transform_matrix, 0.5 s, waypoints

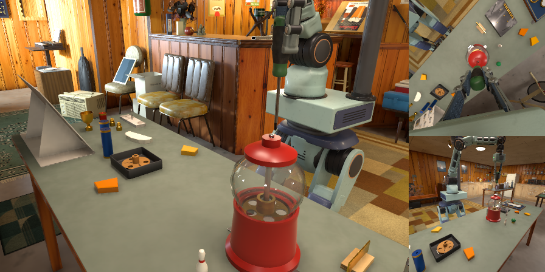R 448 280 453, 1 0 -100, 37 93 0, 30. Base. Camera 864 665 486, -51 -78 -36, -84 55 0
matrix: -0.929 0.370 0.007 0.448 0.370 0.929 -0.003 0.280 -0.007 0.000 -1.000 0.453; gripper: 0.030
base: 0.000 0.000 0.000

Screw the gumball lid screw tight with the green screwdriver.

matrix: -0.977 0.213 0.004 0.447 0.213 0.977 -0.006 0.280 -0.005 -0.005 -1.000 0.454; gripper: 0.000
